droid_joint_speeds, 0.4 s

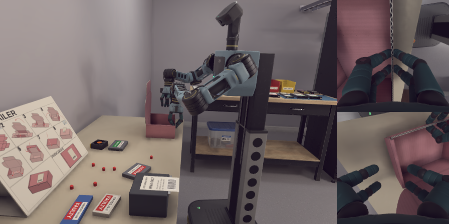R joints 23 60 -33 129 69 -86 -18, 383 -192 115, 10 26 -96, 34 90 28, 47, tips 19 -31 115, 19 32 115, -19 32 115, -19 -31 115. L joints 55 15 -83 106 54 -95 80, 342 -25 49, 4 -1 -100, -99 12 -4, 0, tips 19 5 131, 19 -7 130, -19 -6 131, -19 6 131. Torso joints 770. Base. Camera 497 1248 464, -9 -96 -25, -100 8 3

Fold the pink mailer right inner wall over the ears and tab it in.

[0.02, -0.01, 0.00, -0.01, 0.01, -0.03, 0.02, 0.57, 0.000, 0.000, 0.000, 0.000, 0.000, 0.000, 0.000, 0.000, 0.000, 0.000, 0.000, 0.000, 0.00, 0.00, 0.00, 0.00, 0.00, 0.00, 0.00, 1.00, 0.000, 0.000, 0.000, 0.000, 0.000, 0.000, 0.000, 0.000, 0.000, 0.000, 0.000, 0.000, 0.000, 0.000, 0.000, 0.000]
